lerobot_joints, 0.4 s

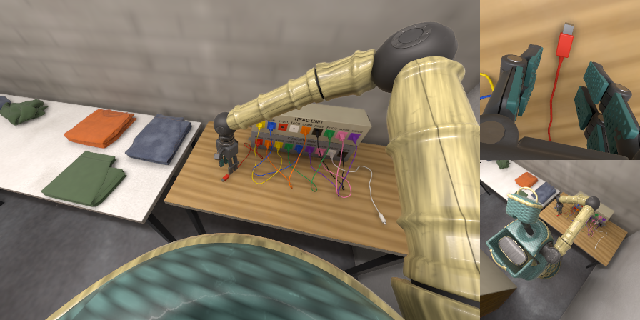R joints 112 -1 57 101 -70 -55 -63, 590 222 82, -2 0 -100, 46 89 -1, 48. Torso joints 677. Base. Camera 125 23 702, 62 19 -76, 30 -96 0
{"j1.pos": 111.6, "j2.pos": -1.4, "j3.pos": 57.3, "j4.pos": 101.0, "j5.pos": -70.0, "j6.pos": -55.3, "j7.pos": -63.2, "grip.pos": 43, "t1.pos": 676.9, "forward.pos": 0.0, "left.pos": 0.0, "turn_left.pos": 0.0}

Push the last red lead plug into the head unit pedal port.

{"j1.pos": 109.6, "j2.pos": -2.2, "j3.pos": 56.3, "j4.pos": 100.5, "j5.pos": -72.1, "j6.pos": -54.3, "j7.pos": -65.6, "grip.pos": 43, "t1.pos": 676.8, "forward.pos": 0.0, "left.pos": 0.0, "turn_left.pos": 0.0}
